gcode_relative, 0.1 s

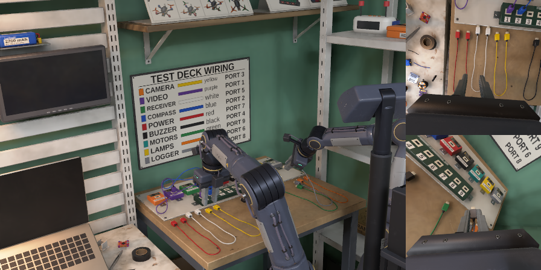R 558 -212 95, 71 -1 -70, 53 -65 54, 15. L 428 246 130, 21 0 -98, 0 -100 0, 27. Base. Camera -767 988 821, 81 -49 -32, -53 -84 -5

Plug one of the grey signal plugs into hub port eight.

T1 G91 G1 X6.3 Y8.9 Z4.7 A-7.4 B0.6 C7.5 S0.0
